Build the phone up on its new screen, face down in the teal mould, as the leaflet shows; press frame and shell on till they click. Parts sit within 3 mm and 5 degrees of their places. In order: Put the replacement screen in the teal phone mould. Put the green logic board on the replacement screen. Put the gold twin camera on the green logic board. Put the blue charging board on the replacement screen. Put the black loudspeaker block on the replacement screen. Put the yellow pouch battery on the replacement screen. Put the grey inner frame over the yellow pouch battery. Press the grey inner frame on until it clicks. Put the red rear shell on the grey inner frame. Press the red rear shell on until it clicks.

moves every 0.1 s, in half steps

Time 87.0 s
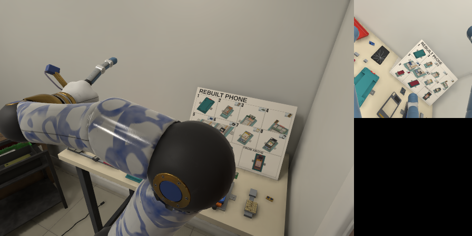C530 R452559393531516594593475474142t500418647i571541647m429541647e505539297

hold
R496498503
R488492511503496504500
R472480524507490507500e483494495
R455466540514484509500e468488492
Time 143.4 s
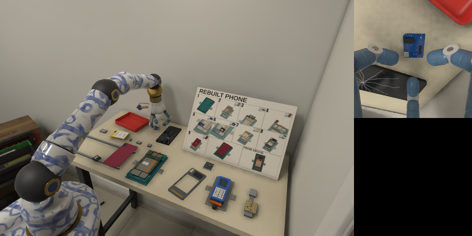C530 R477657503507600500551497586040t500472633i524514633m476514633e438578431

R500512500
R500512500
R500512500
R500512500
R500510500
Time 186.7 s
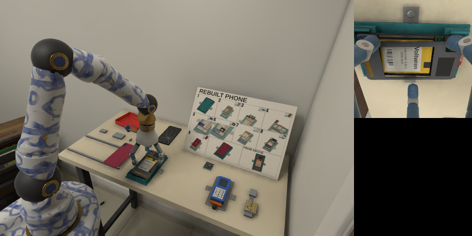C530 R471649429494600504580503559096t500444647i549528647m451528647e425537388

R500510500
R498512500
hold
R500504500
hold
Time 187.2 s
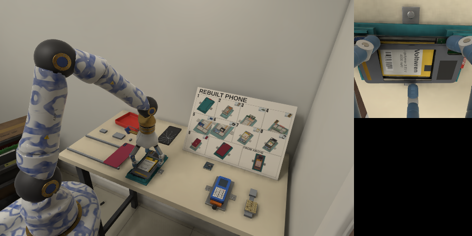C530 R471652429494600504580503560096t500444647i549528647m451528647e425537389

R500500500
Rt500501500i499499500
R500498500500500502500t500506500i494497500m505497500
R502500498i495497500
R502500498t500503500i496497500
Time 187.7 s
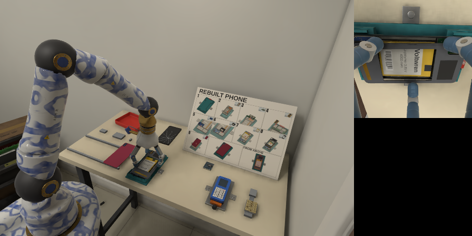C530 R471652429493600504580503560088t500449647i546526647m454526647e426537389

Rt500505499i491495499m508495499
Rt500507499i489494499m510494499
Ri490496499
hold
hold
hold
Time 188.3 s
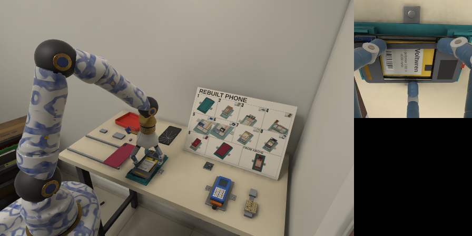C530 R471652429493600504580503560080t500453646i541520646m456525647e425537389

hold
hold
R498498500499502496500
R496494503498502490500
R493494504498502488500
R491498504496502491500
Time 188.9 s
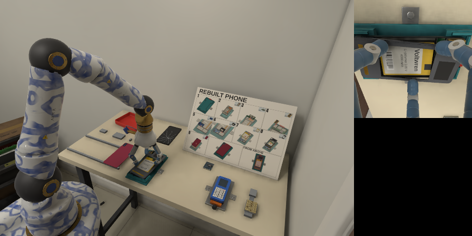C530 R470651430499600502581499558070t500455646i536520646m463521646e423536388

R491500504t500499501i503502501m499501501
R491502504m497502501
hold
hold
hold
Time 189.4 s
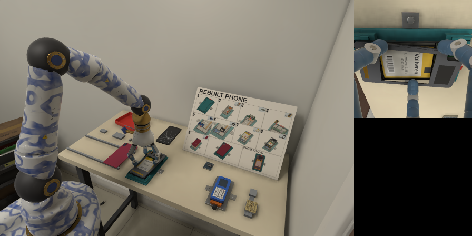C530 R469651430500600501581499558075t500454647i539522647m461523647e422536388

R500490500
R500484500500502500500
R507482505502514500500
R514488509502526500500
R516492511502534500500
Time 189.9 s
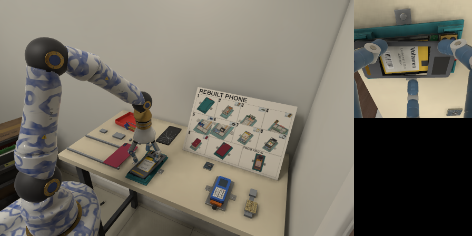C530 R470648431501600502588498547075t500454647i539522647m461523647e421536387

R516494509504534497500
R518494509504534497500
R516496509504534499500
R516500511502534500500
R516500511504534497500
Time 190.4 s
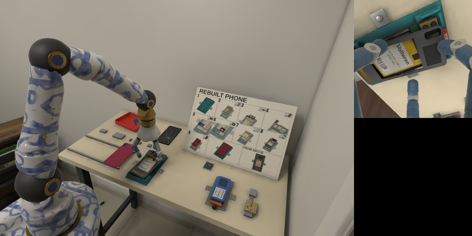C530 R474647434502600504598497521075t500454647i539522647m461523647e422537389

R516502511504534497500
R516504507504532499500
R511504506502520500500
hold
hold
hold
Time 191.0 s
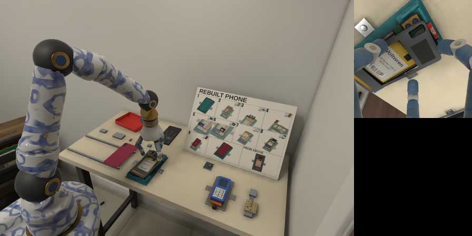C530 R478648436504600505600496500075t500454647i539522647m461523647e423538392

R500500498t500496500i504502500m497502500
R502504498503500504500
R502510498i503502500
R502512500503500504500
R498512500
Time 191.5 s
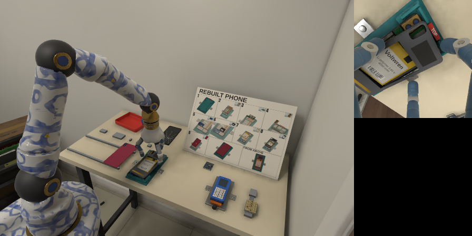C530 R478650435502600507600498500082t500450647i542524647m458524647e424538392

R500512498
R500510500
R500506500
hold
hold
Rt500501500i499500500
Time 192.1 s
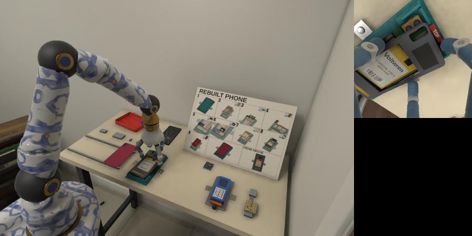C530 R478652435502600507600498500082t500450647i542524647m458524647e425539393

Rt500505500i496498500m504497500
hold
R500500500500502498500t500505500i496497500
Rt500505500i496497500m500500499
R500500500500500500500t500503499m504498499
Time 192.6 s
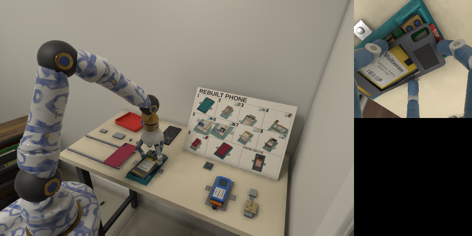C530 R478651435503600507600497499074t500455647i537521647m460524647e424539393

Rt500506499i493496499m509495499
Rt500506498i493496498m510493498
hold
Rt500505499
Ri499500500m507494499
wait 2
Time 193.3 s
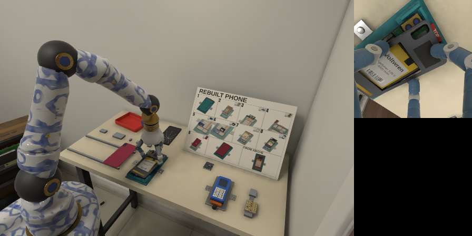C530 R478651435502600507600498499065t500457646i530518645m463524646e425539393

hold
hold
R500498502498500498500
R498498502497498496500
R496498503497496496500
R494498501497494496500
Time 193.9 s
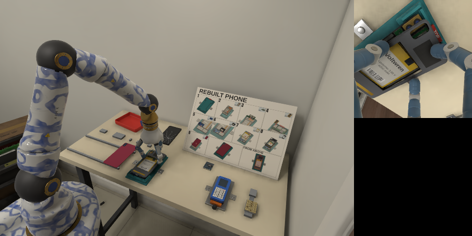C530 R477651436504600505600496501065t500457646i530518645m464524647e424539393

R492500502498492498500
R492500502500492498500
R494502499500494500500
R496502499500496500500
R498502500
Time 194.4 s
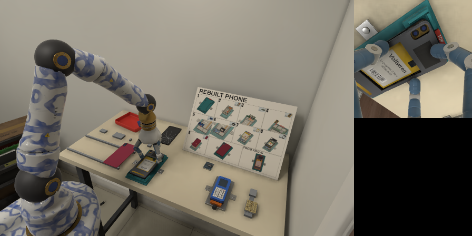C530 R476651436505600505600495506065t500456646i530518645m465524646e423538393

hold
R500502500
R500502500
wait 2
R502502500500496500500
hold
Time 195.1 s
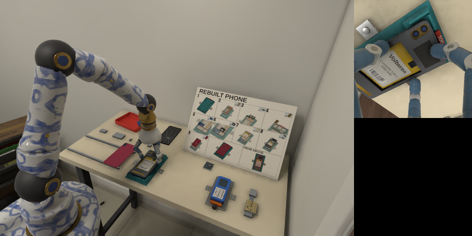C530 R476652436504600505600495508065t500456646i530518645m465524646e423538393

R502502498500496500500
hold
hold
R500500500500500500500
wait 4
Rt500504500i502501501m503495499
Rt500501500i506503501m499497500
Rt500498500i509505501m495499500
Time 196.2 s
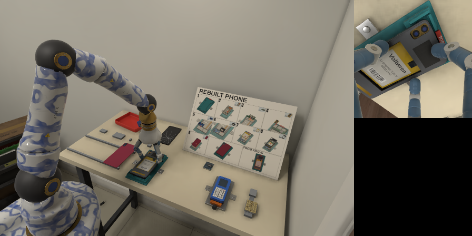C530 R476652436504600505600496509066t500456646i532519646m465524646e423538393

Rt500498500i508505501m494499500
Rt500497500m495500500
hold
Rm499500500
hold
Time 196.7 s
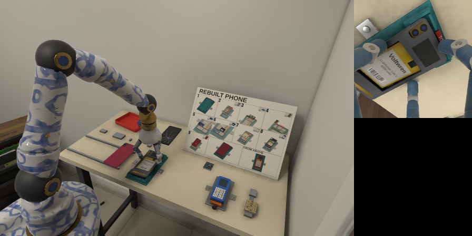C530 R476652436504600505600496509077t500453646i540523647m459523646e423538393

R500496500t500499501
R500492500500500498500
R502490500t500501500
R502490500
hold
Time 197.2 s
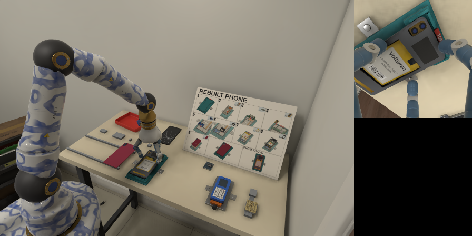C530 R476650436505600505599495509077t500453647i540523647m459523646e423538392

hold
hold
R498500492498514502500t500496500i504502500m497503500
R499500484499526504500t500490500i509505500m492505500
R498502480497532505500m492505500
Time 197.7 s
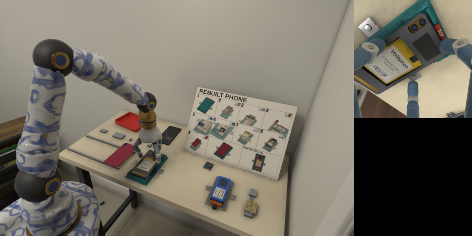C530 R476650435504600504600496502081t500452647i541524647m458524647e422538392

R498502478497532505500
R498502480496534503500
R498502480496534503500
R498502480497532505500
R500502480497530505500
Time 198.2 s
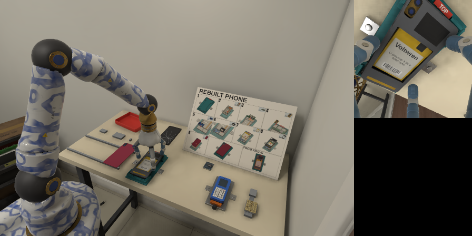C530 R475650429501600501595500470096t500444647i548528647m451528647e422538392

R500500488498520502500
R499500496
hold
hold
R502504502
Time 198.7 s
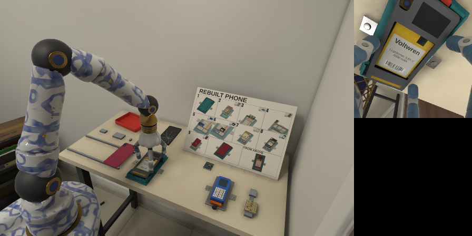C530 R475651427500600500592500462096t500444647i548528647m451528646e422537392

R502510502
R500510500
R500506498
hold
hold
hold
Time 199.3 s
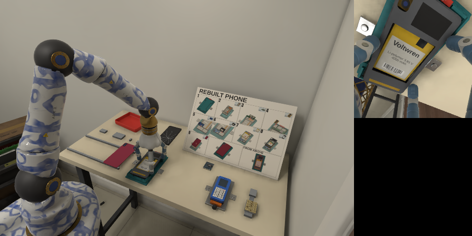C530 R475652427500600500593500462096t500444647i548528647m451528646e423538393

Rt500506500i496497500m505497500
Ri492495500
Ri496498500
Rt500499500i500500499m504497500
Ri501500500m504497500
Rm504497500
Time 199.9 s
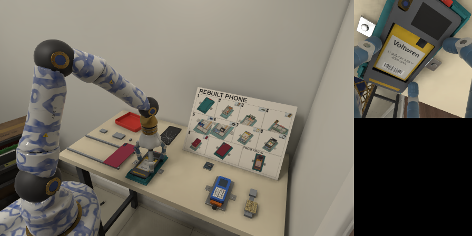C530 R475652427500600500593500462088t500446647i544526646m457525647e423538393

Rt500504500i496497500
Rt500508499i491494499m507496499
Rt500509500i490494499
Rm506496499
hold
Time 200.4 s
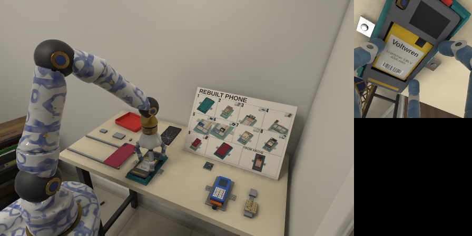C530 R475652427500600500593501462076t500451647i537524646m463524646e423538393

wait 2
Rt500503500i499497500m501497500
R498502500500502500500t500502500i500497500m500497500
R500502500500508500500
R500502500500508500500i501498500m499498500
Rt500501500
hold
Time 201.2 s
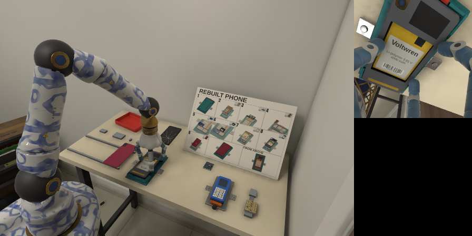C530 R476652427499600501591501458076t500451647i537524646m463524646e423538393

Rt500502500i500498500m500498500
Ri499497500m501497500
Rt500503500
hold
R500500500
R502500500
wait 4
Rt500503500
Rt500499500i504500500m496501500
Rt500496500i509503500m491503500
Rt500495500i510504500m490504500
Rt500495500
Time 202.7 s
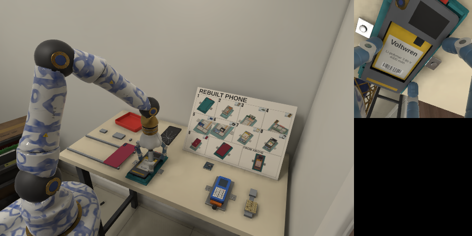C530 R476652427499600501591501458089t500447647i545526647m455526646e423538393

Rt500496500i504502500
Rt500497500
hold
Rt500498500
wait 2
Rt500500499
R500498498t500501499
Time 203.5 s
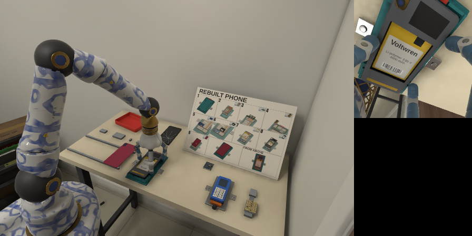C530 R476652427499600500591501458095t500443646i547527647m453527646e423538393

R500492498t500502500
R500490500
hold
hold
hold
R500498498t500505500i495497500m505497500
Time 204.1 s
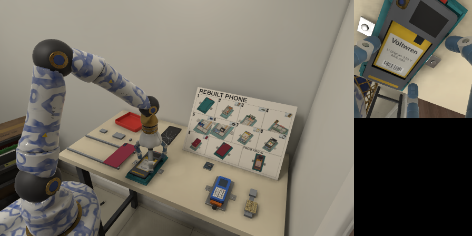C530 R476651427499600500591501458093t500445646i547527647m453527646e422538392

R498498498498502498500t500511500i490494500m510494500
R496500499t500511500i490494500
R496500501t500505500i496498500m504498500
R496500501i499500500
R496498501t500506499i491495499m509495499
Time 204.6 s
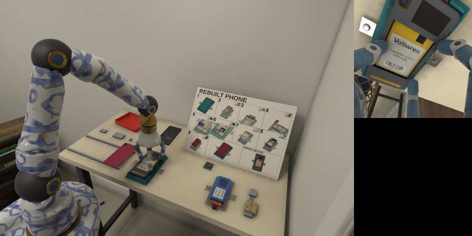C530 R475651427500600499591500458073t500455647i539522647m462522646e422537392

R496498501t500502500i498499500m502499500
R496500499t500506499i493496499m507496499
R496500499500500498500t500499501i503501501m497501501
R496500499
R498504498
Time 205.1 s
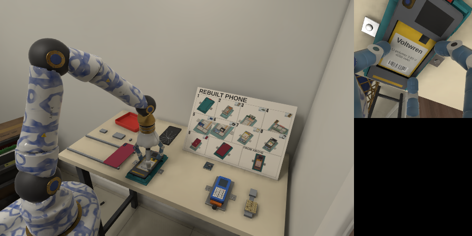C530 R474651426501600499591499458067t500458647i536520647m464520647e421537391

R500508500t500499500i501501500
R500510500
R500512500
R500516500
R500520500i501501500m500501500
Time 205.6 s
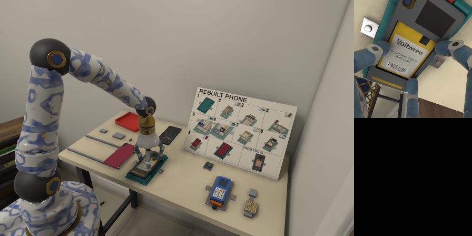C530 R474652427501600500591499458068t500458646i536521646m463521646e421537392

R500522500
R500522500
R500522500
hold
R500514500
R500506500
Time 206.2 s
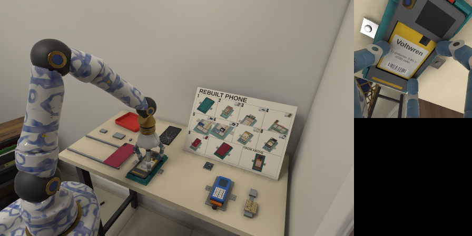C530 R474652427500600500591500458068t500458646i536521646m463521646e421538392

R500498500i501501501m500501501
R500490500t500499501i501501502m500501501
R500482500
R500480498i500499500
R500488500t500501500m500499500
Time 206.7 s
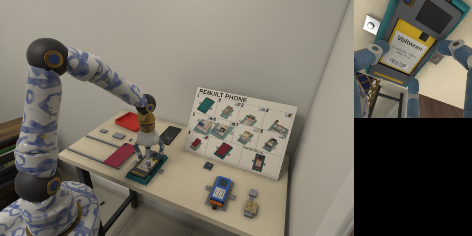C530 R474649426501600499591499458070t500457647i537522647m463522647e420537390

Ri499499499
hold
hold
R498488500t500495500i505503500m496503500
R493476504504502497500t500489500i509506500m491505500
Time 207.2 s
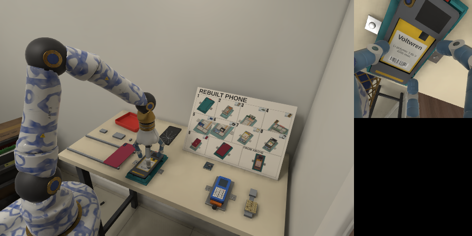C530 R474647427501600499590499457074t500455647i539522647m461522647e420536389

R478466511514500487500
R463462518524500479500
R444464527533500473500
R432476538536498475500
R420492549523496491500
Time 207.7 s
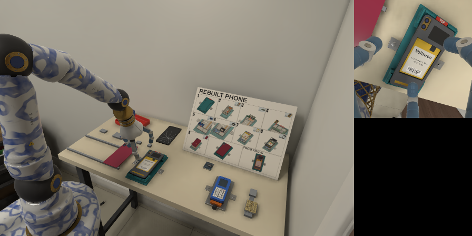C530 R463639433519596521590492457090t500447647i545527647m454526647e411531368

R416506551504498509500
R428522549482500520500
R441536542468500525500
R457544531468500523500
R473546520473498518500
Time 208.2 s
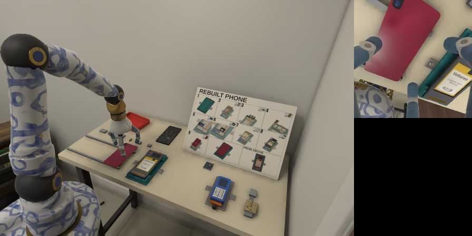C530 R445647444504600505591499458090t500447647i545527647m454526647e411533383

R487536509484500511500
R496526503
R500514500
hold
hold
hold
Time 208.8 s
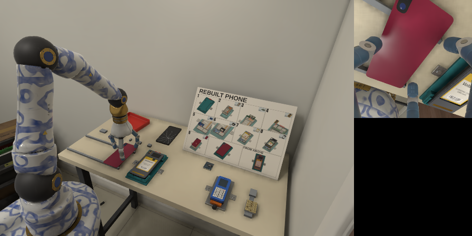C530 R444652445500600500591500458090t500447647i545527647m454526647e411536392

hold
R500504500
R500508498
R498512498498498500500
R498512498
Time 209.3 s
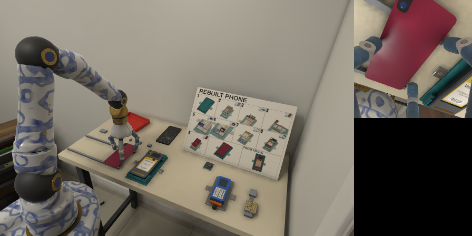C530 R444653444500600500591500458090t500447647i545527647m454526647e412536393

R500512500
R502510500
R500508500
hold
hold
Rt500501500i499499500m501500500
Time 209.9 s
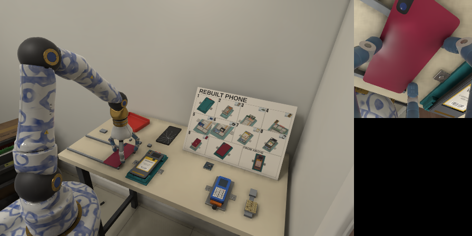C530 R443655445500600499591500458090t500447647i545527647m454526647e412537394

R502500500502500498500t500504500i496497500m504498500
hold
Rt500504500i496497500m504498500
Rt500505500i496497500m504498500
Ri500499500
Rt500501500i498499500m501499500
Rt500505499i494496499m505496499
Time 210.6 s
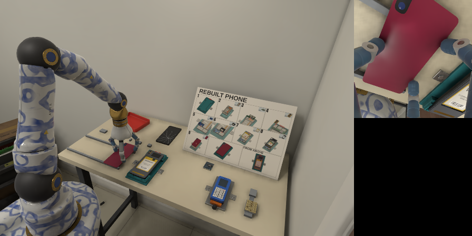C530 R444655445501600500591499458082t500450647i542525647m459525647e412537394

Rt500507499i491494499m509494498
hold
hold
Rm504495499
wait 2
R502488498
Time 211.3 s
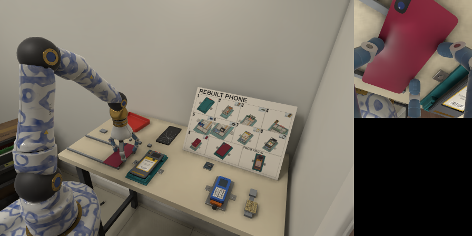C530 R444655445501600500591499458075t500450647i536524646m464524646e412537394

R505476497
R522458487500502500500
R544448477
R570452464
R587468454
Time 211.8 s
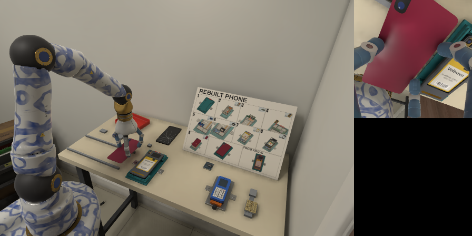C530 R452645440501600501591499458075t500450647i536524646m464524646e413534387

R594488449
R590502450498502498500
R577516458
R559522468
R537524480
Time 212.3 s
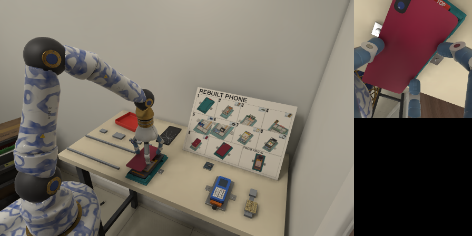C530 R473646429501600500590499457075t500450647i536524646m464524646e420536389

R516520491
R505512497
R500504498500500500500
hold
hold
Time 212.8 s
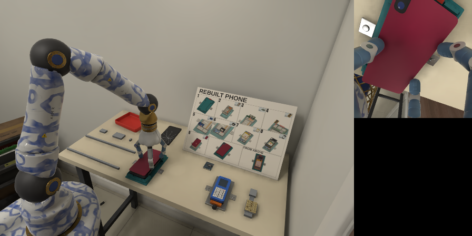C530 R476649427501600500590499457075t500450647i536524646m464524646e422537391

R500504502
R500506502
R500508502
R500508500
R500508500
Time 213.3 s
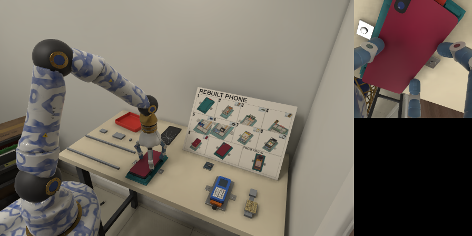C530 R476651427501600500590499457075t500450647i536524646m464524646e422538392

R500506500
R500504500
R500504500
hold
hold
R500500500
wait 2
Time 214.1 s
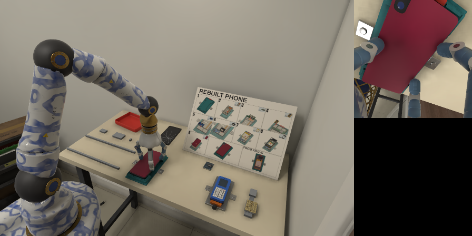C530 R476652427501600500590499457075t500450647i535524646m464524646e423538392

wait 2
Rt500506499i500496499m500496500
Rt500502500i505499500m495499501
Rt500499500i509502500m491501501
Rt500498500i510502500m490502500
Ri508503500m492502500
Rt500498500i504501500m497502500
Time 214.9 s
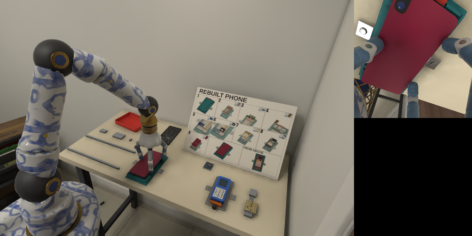C530 R476652427501600500590499457087t500449646i545526646m455526646e423538392

Rt500498500i501501500m499501500
hold
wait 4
R500496500
R500492500
hold
